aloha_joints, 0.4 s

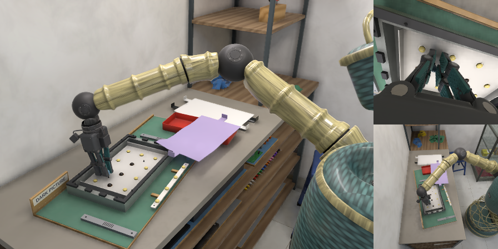R joints 119 5 50 68 -42 -80 32, 841 70 52, -17 -3 -99, 21 -98 -1, 11. Torso joints 434. Camera 29 712 741, 52 -72 -46, -80 -59 1
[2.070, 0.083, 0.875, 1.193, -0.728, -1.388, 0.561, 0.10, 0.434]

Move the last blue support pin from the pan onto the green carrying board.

[2.089, 0.093, 0.872, 1.226, -0.741, -1.349, 0.575, 0.00, 0.434]
